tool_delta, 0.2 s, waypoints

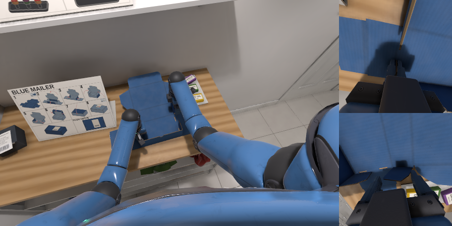R 31 791 529, 0 100 0, -29 0 96, 82. L -168 846 363, 0 100 1, 96 0 29, 7. Base. Camera 861, 0 85 52, 100 0 0

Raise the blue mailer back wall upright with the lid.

R501482490501500500499 L503499514500499500493 B500500500
